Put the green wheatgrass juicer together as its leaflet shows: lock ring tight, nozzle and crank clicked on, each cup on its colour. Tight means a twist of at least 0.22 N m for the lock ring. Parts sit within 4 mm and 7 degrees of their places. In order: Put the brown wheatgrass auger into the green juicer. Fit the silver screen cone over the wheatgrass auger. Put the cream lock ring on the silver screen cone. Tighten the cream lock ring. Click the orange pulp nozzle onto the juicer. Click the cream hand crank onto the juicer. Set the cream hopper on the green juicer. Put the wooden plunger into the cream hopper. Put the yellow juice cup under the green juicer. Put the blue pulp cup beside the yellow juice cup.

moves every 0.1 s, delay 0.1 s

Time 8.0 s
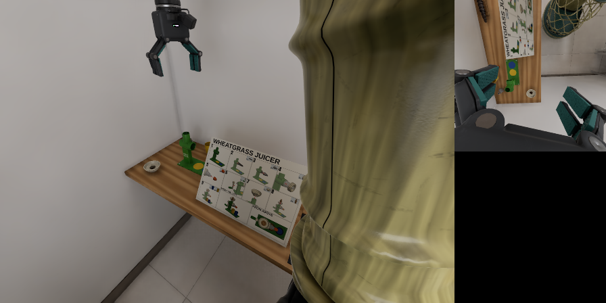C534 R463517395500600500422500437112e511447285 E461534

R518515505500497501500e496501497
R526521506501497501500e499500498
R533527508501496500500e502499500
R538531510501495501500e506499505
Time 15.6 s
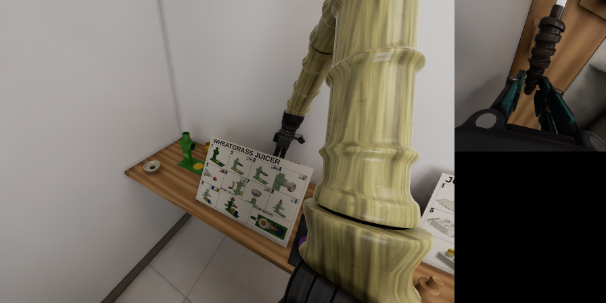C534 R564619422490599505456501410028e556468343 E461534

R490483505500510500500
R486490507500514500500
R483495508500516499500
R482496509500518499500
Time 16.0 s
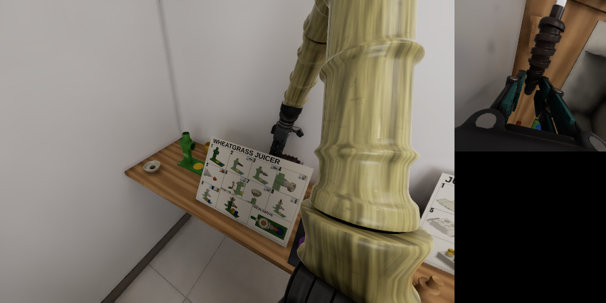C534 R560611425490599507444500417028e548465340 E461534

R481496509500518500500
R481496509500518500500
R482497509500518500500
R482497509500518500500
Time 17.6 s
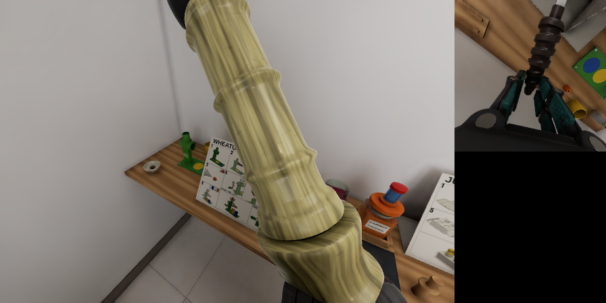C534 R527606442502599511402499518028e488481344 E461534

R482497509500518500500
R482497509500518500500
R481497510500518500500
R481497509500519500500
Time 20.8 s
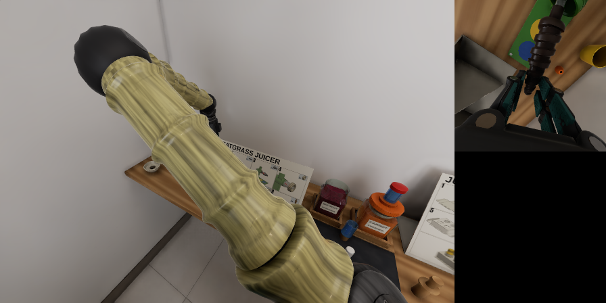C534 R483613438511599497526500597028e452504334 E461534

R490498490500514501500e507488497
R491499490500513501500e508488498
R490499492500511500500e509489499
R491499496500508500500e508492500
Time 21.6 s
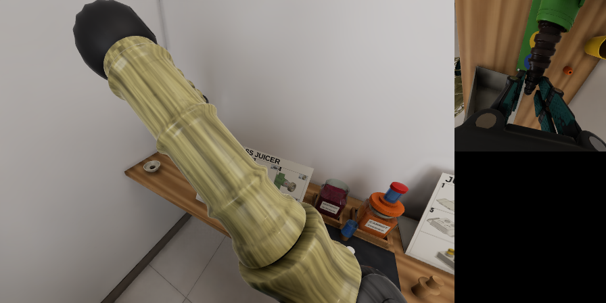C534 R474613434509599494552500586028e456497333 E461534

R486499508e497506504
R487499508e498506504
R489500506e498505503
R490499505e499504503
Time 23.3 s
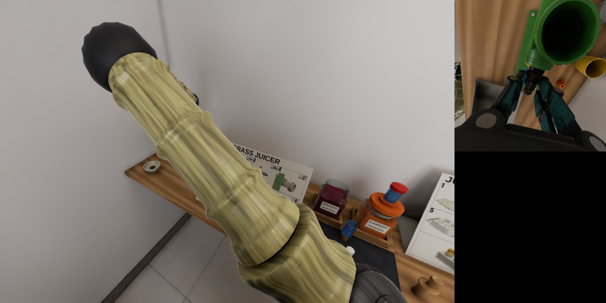C534 R462613441510599494552500586028e454503336 E461534

R493499504
R495499503
hold
hold
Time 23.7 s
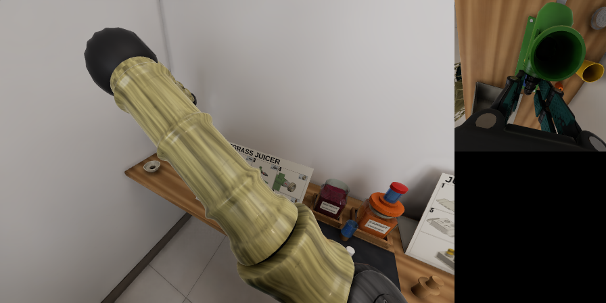C534 R460613443510599494552500586028e453505338 E461534

R498500501500501500517
hold
R499500500
hold
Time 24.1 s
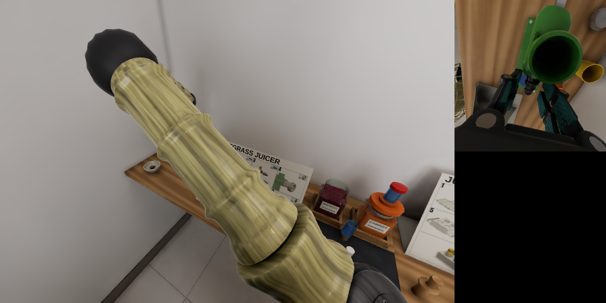C534 R459613443510599493552500585046e453505338 E461534

hold
hold
hold
R500496500
R499491500
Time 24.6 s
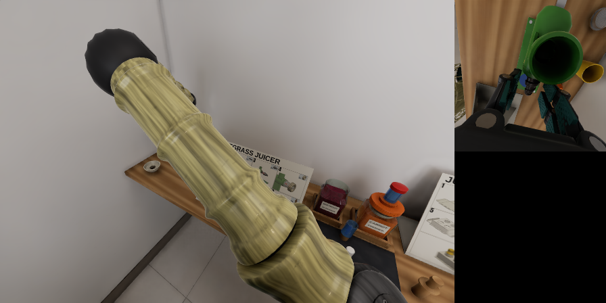C534 R459613443510599493552501585045e453505338 E461534

R498483500
R498475501
R497468502
R497465502
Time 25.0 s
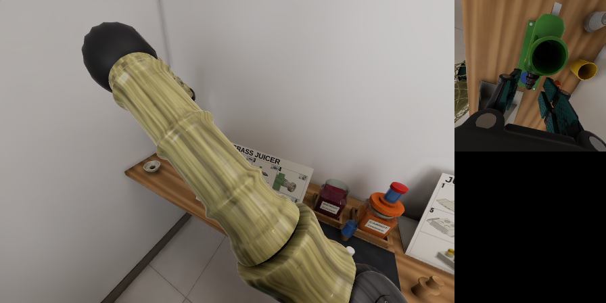C534 R459606444510599494552500585045e454502336 E461534

R498464503501500501500
R499466507502500502525
R505472518504500506500
R510480529506500511500
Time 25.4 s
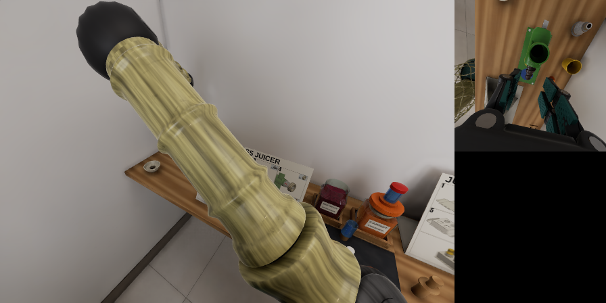C534 R458590446508600495552500585045e457497334 E461534

R511492535508500514500
R508502535509500515500
R502512531510501515500
R497521528510501515500
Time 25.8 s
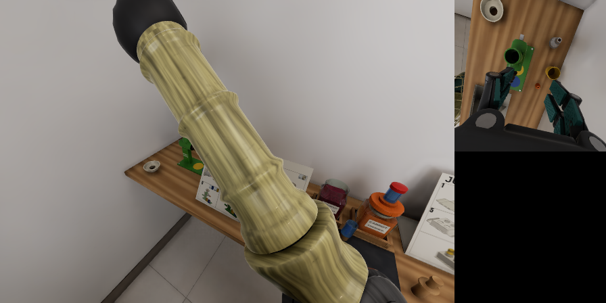C534 R462586459490599506552500585070e470491341 E461534

R492531525510500516500
R489537524510501516500e527505525
R489539523510501515500e529508527
R488540522510501515500e537510532
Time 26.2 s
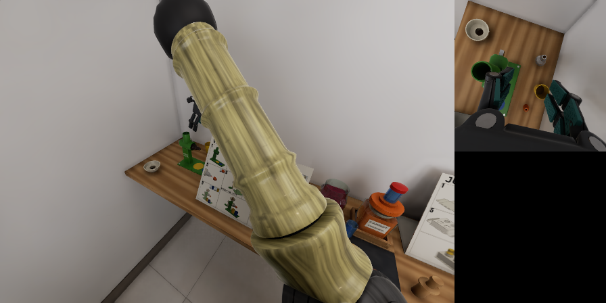C534 R459598471467592520553500585070e481492351 E461534

R488540521511501516500e545513536
R488539521510500516500
R487538520509500514500
R486535519507501511500
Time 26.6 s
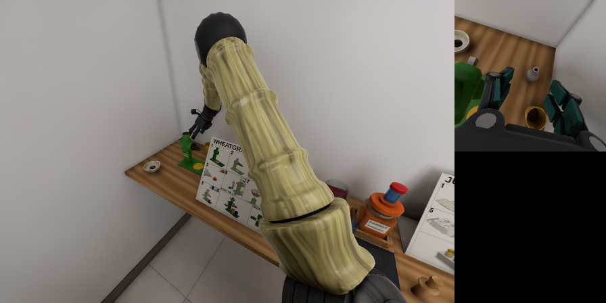C534 R453615482448579533553500585070e499499367 E461534

R486526514505501507500
R487518509
R491510504
hold
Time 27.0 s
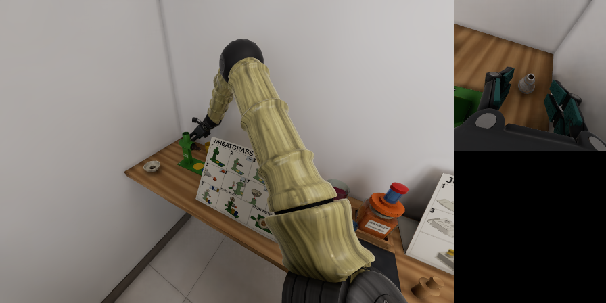C534 R448628488441571539554500584070e509510377 E461534

hold
hold
hold
hold
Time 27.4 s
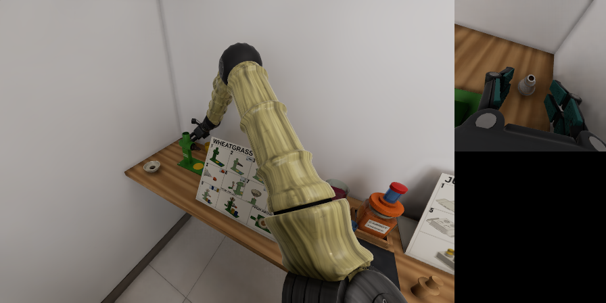C534 R447628489440570539554500584070e509512378 E461534

hold
R498502500
R496506501500500500473
R493511503
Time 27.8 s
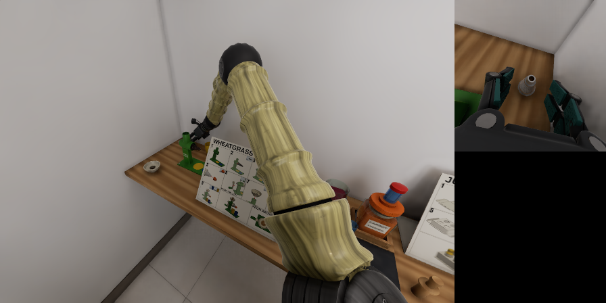C534 R447629489440570539554499584070e509512378 E461534

R491514505
R489515506
R489514506
R490510505
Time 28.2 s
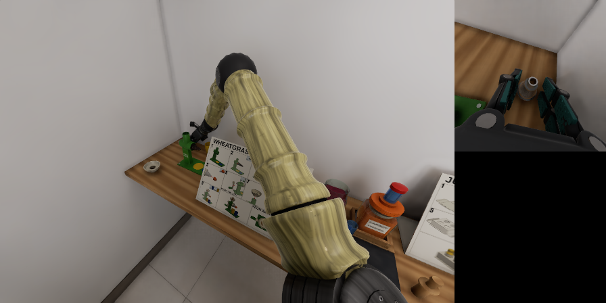C534 R443635491440570539554500584043e506518380 E461534

R493506503
R497503501
R499501500
R500499500
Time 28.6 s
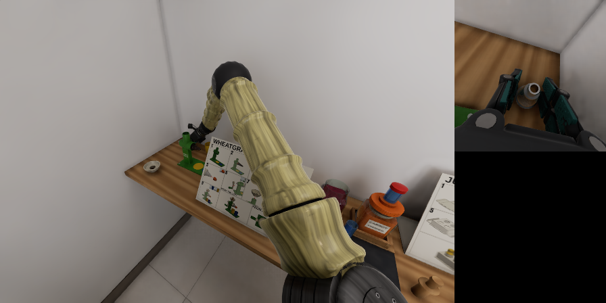C534 R440638493440570539554500584043e503522382 E461534

hold
R500499499500500500460
R500499499500500500460
R500499500500500500461
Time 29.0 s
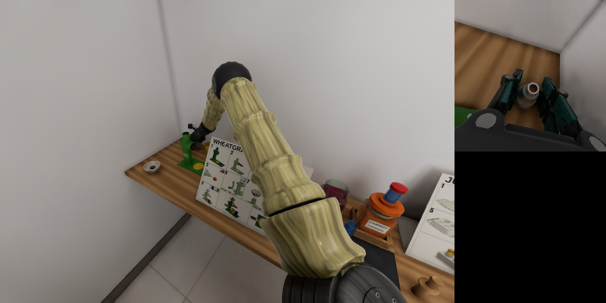C534 R440638493440570539554500584040e503523382 E461534

hold
hold
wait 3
R500495499
R500489499
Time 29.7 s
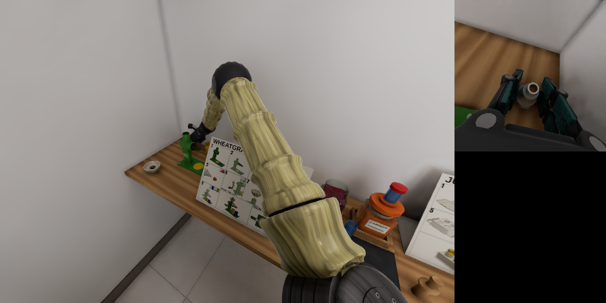C534 R440638493440570539554500584039e503523382 E461534

R500481498501499500500e497488493
R502476497502498499500
R505476494505495499500
R510480490508492499500
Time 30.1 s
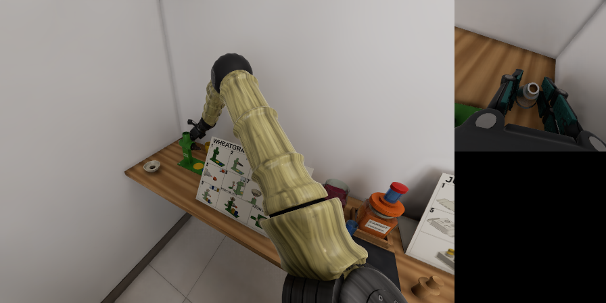C534 R441630492440570539552497585039e503517379 E461534

R514485486511490498500
R515487485513488498500
R514487484513487498500
R515487484513487498500
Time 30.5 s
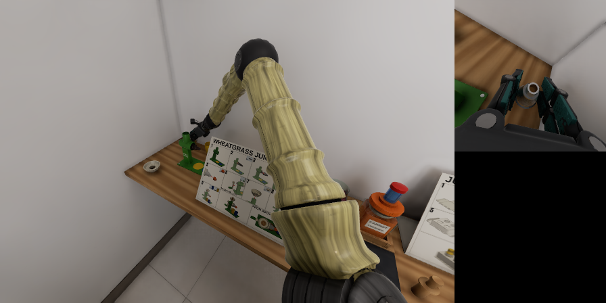C534 R447623487436564541538480590039e520509379 E461534

R515488483513487498500
R515488483513486498500
R516488484513486497500e541497498
R516488484513487497500e538497496
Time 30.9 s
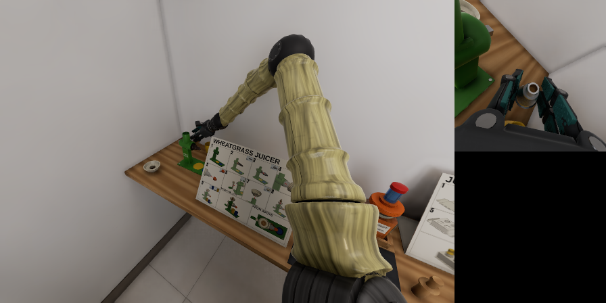C534 R454618480430559541519460590039e542507379 E461534

R514487484513487498500
R515488484513487498500
R516488484513487498500
R515488484513487498500
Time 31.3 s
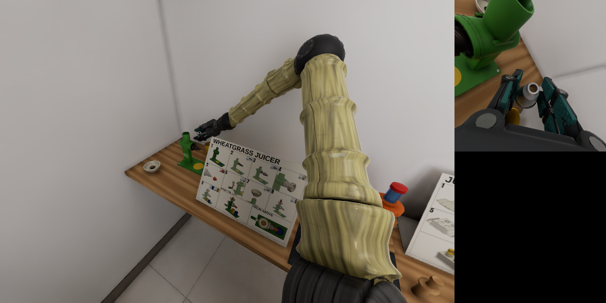C534 R461613473425553538500442581039e560507378 E461534

R515488484513487498500
R515488484513487498500
R515488484513487498500
R515488484513487497500
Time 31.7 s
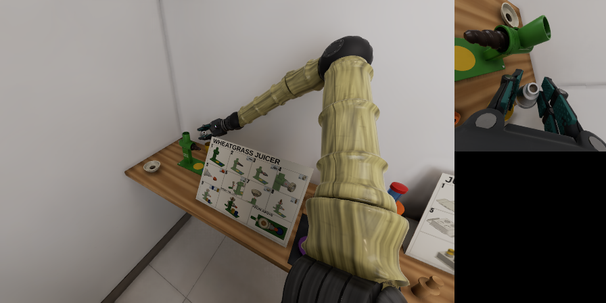C534 R468608466419549533483427566039e575508374 E461534

R515487484513487497500e520495489
R515487483513487498500e519495489
R515488483513487498500
R515489484513487498500
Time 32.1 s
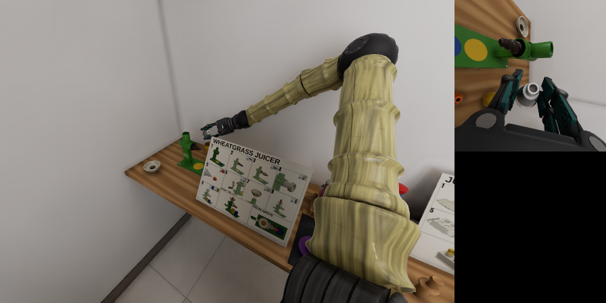C534 R475603458415546527469416545039e586507369 E461534

R513491484514487497500
R512492484513487497500
R510495484513487498500
R508499484513487498500
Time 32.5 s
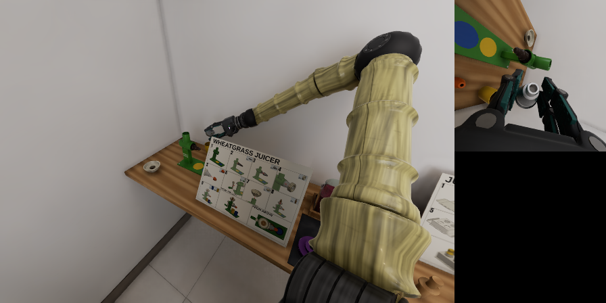C534 R480599451412544519459411519039e594506365 E461534

R506504484513487497500
R503506484513487497500
R500509483513488498500
R499512483514488498500
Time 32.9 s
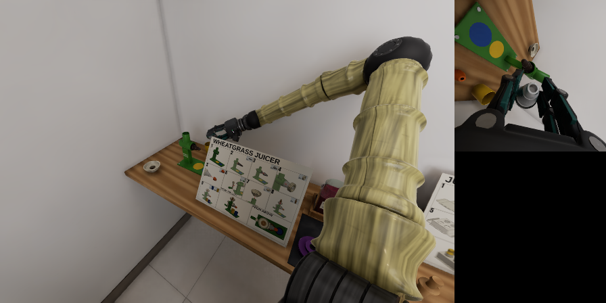C534 R482602444411544511455411492039e599508363 E461534

R498516484513487498500
R496518484513487497500
R495519484513487497500e500510506
R495518483514487498500e500510506
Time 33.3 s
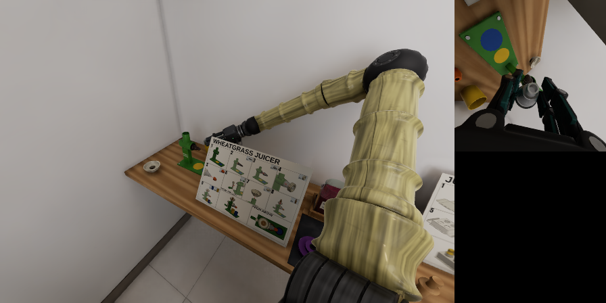C534 R481609437412546503455417465039e603514365 E461534

R495518483513488498500e500511506
R493517486511489498500
R490512494508492498500
R486506501505496499500
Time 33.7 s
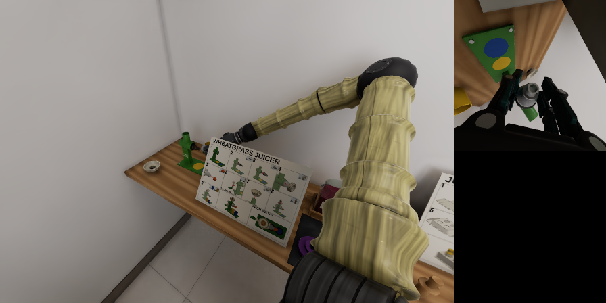C534 R478617431413549496461427444039e602519368 E461534

R487502504
R490500505501500500500
R494499503
R498499501
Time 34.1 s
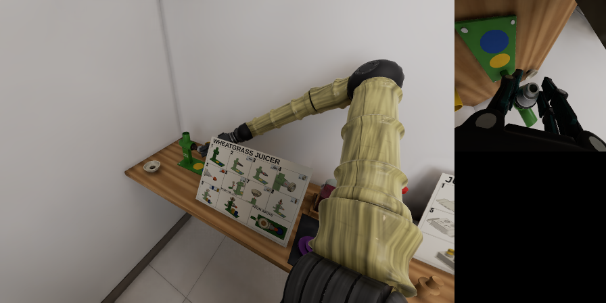C534 R474618433413550496462429440039e598520371 E461534

R499499500500500500500
R500499499
hold
hold
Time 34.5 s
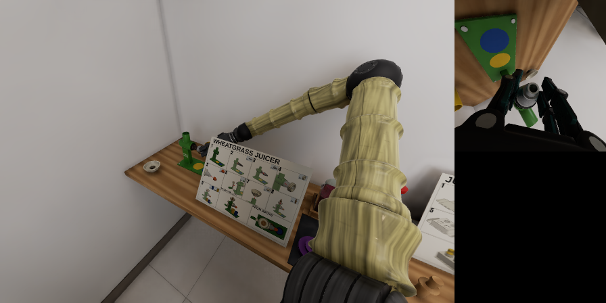C534 R473618433414550496462429440039e597520371 E461534

R498499501
R495499503
R490500506
R487500509
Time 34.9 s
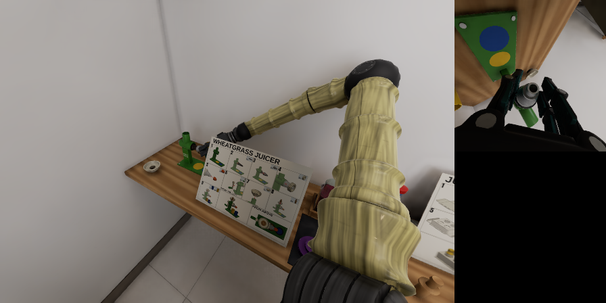C534 R472618434414550496462429440039e596520372 E461534

R487501509
R488500507
R489499506
R490499505
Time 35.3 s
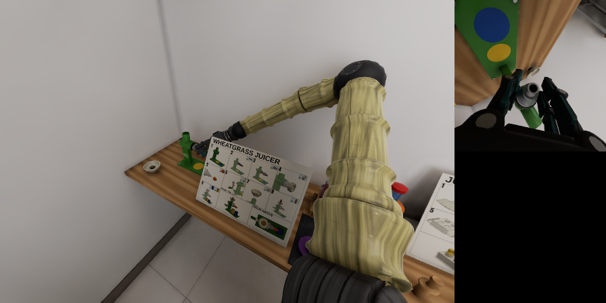C534 R466619438414550495462429440039e591521375 E461534

R491499504
R492499504
R493499504
R493499503500499500500
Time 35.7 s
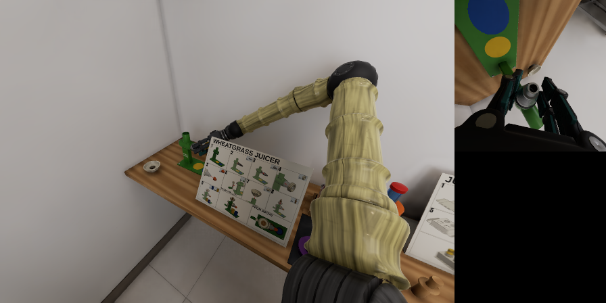C534 R463619441414550496462429440039e587522377 E461534

R495499502
R497499501
hold
hold
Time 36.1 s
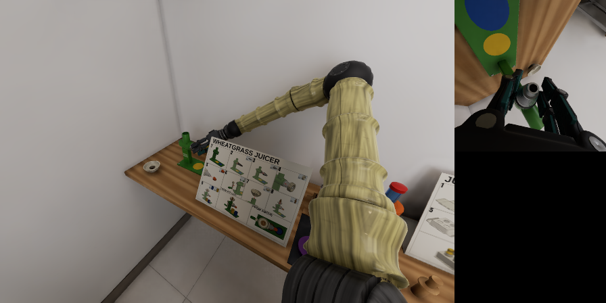C534 R461619441414550495463429440039e585522378 E461534

R497499501501500500516
hold
hold
hold
hold
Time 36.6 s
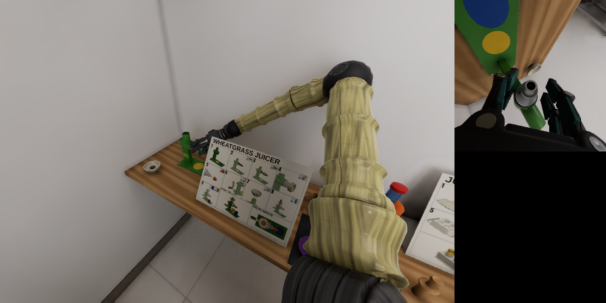C534 R461618442414550495463430440055e585522378 E461534

hold
hold
R505497499
R512492500
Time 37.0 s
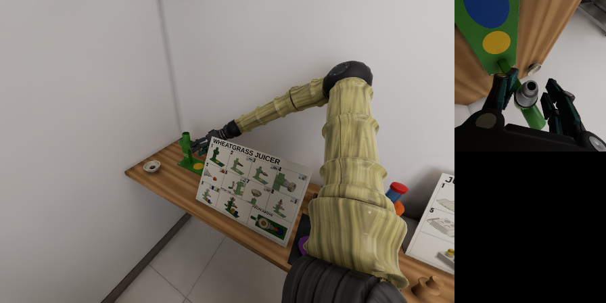C534 R461618442414550495463430440055e585522378 E461534

R521485500
R526478499
R527469496e517478480
R524460493
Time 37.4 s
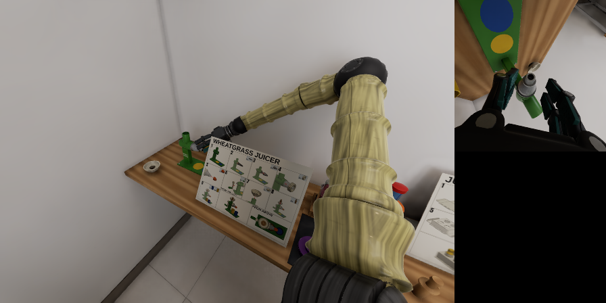C534 R470613442413550496463430440055e591518373 E461534

R521453491
R520451488
R519453485
R516456484
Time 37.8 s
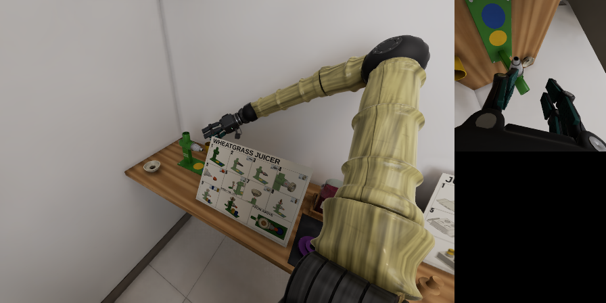C534 R480593438413550496463430440055e599506362 E461534

R511465484
R507474485e502478480
R505479486e484466480
R505480486e464451476
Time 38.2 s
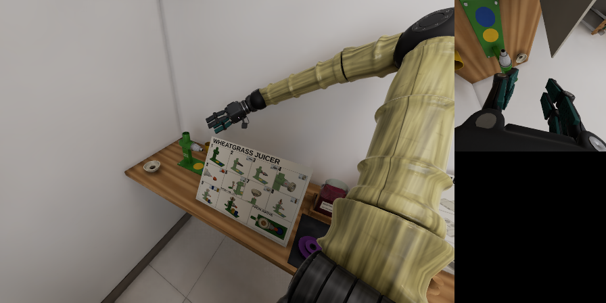C534 R486578432413550496462430440055e603496351 E461534

R503479483e452446473
R502478480e448449471
R502478478e449456470
R503478476e448460468
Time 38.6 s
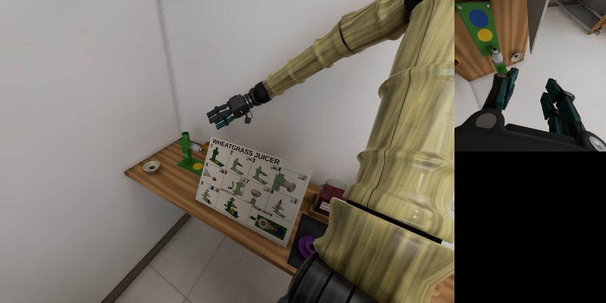C534 R488569424413550495463430440055e585474338 E461534

R504478473e444462463
R503477470e443466461
R500477467500500500500e443471461
R500479465e444476461
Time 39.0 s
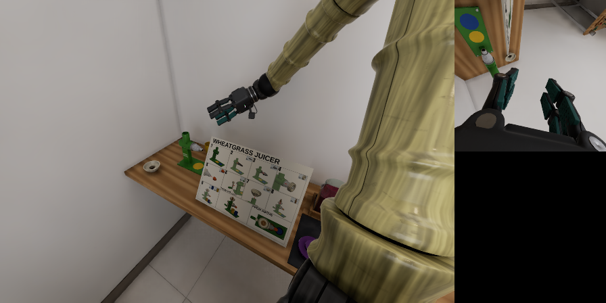C534 R490559413413550496463430439055e561457322 E461534

R500485473e458485471
R500491484e474493483
R500497493e488498493
Re496500499
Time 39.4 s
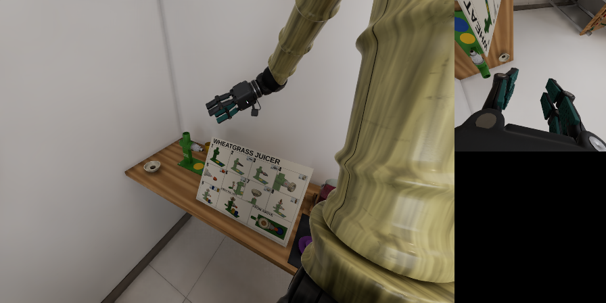C534 R490551402413550497462430439055e543449309 E461534

hold
hold
hold
hold
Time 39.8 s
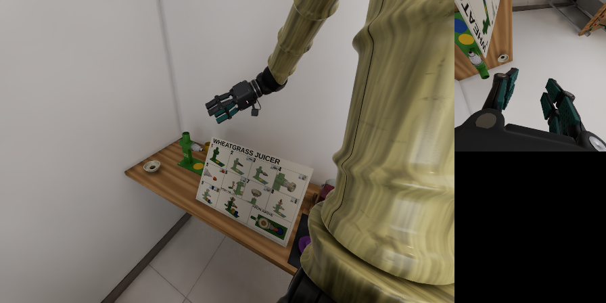C534 R490551401413550496463430439055e542449308 E461534

hold
R500500499
hold
R500500500
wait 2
B499500498
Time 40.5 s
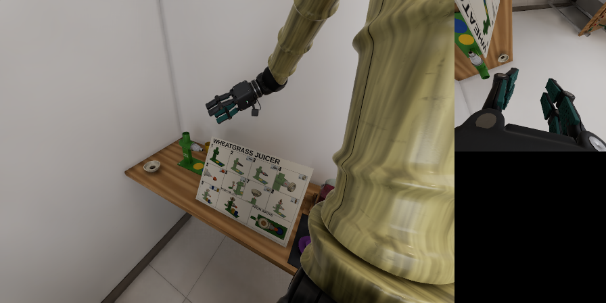C534 R490551401413550496463430439055e542449308 E461534

B497500493
B494500485
B491500477
R502499499 B487500469
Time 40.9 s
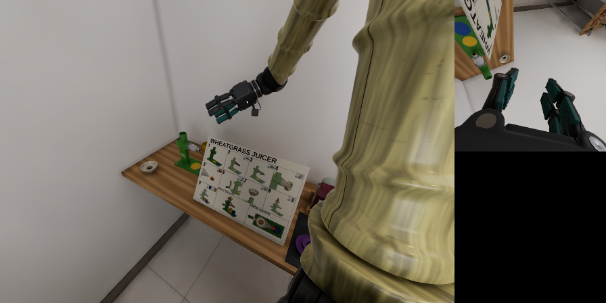C534 R490551401413550496463430439055e543449308 E461534

R502500499 B483501461
B481501454
B478501448
R500499499 B475501441
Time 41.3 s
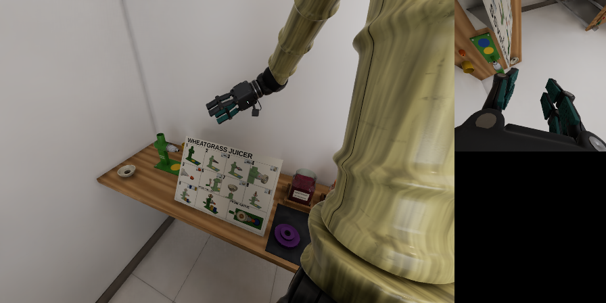C534 R491552401413550496463430439055e545449306 E461534

B473502436
B471502430
R501499499 B469502428
R500499499 B468502425
